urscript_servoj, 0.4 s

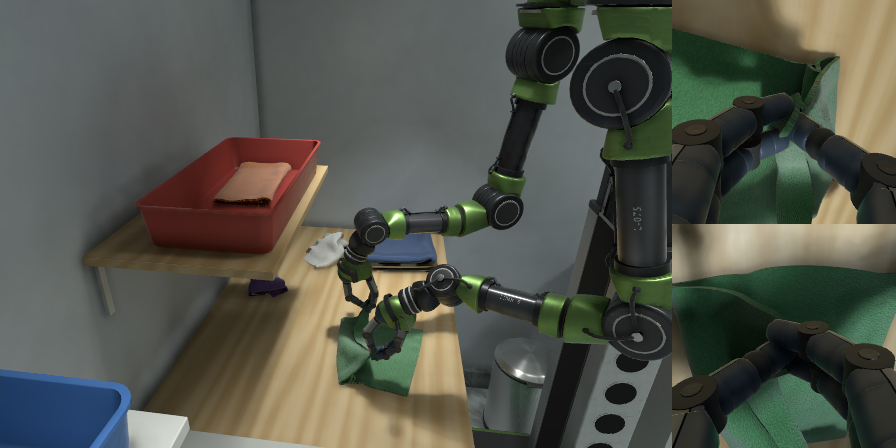R joints -21 2 91 -6 -70 -161, 454 -73 85, -28 0 -96, -96 -7 27, 0, tips 0 -2 144, 12 -1 144, -12 5 147. L joints -31 -23 107 -47 -39 -122, 413 110 92, 33 1 -95, 94 3 33, 0, tips 0 8 145, 12 -3 147, -12 -3 146. Torso joints 732. Base. Camera 392 937 806, 13 -89 -43, -99 -14 0
servoj([-0.3714, 0.0328, 1.5881, -0.1123, -1.2139, -2.8160]) # right
rq_move(255) # right
set_thumb([0.000, -0.002, 0.144]) # right
set_index([0.012, -0.001, 0.144]) # right
set_middle([-0.012, 0.005, 0.147]) # right
servoj([-0.5421, -0.4028, 1.8665, -0.8212, -0.6892, -2.1304]) # left
rq_move(255) # left
set_thumb([0.000, 0.008, 0.145]) # left
set_index([0.012, -0.003, 0.147]) # left
set_middle([-0.012, -0.003, 0.146]) # left
set_torso([0.732])
set_base([0.000, 0.000, 0.0000])

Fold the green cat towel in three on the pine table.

servoj([-0.3846, -0.0708, 1.8688, -0.1396, -1.2826, -2.8311]) # right
set_thumb([0.000, 0.027, 0.123]) # right
set_index([0.012, -0.021, 0.132]) # right
set_middle([-0.012, -0.022, 0.131]) # right
servoj([-0.4275, -0.3234, 2.0219, -0.4382, -0.9252, -2.5714]) # left
set_thumb([0.000, -0.024, 0.124]) # left
set_index([0.012, 0.024, 0.130]) # left
set_middle([-0.012, 0.020, 0.132]) # left
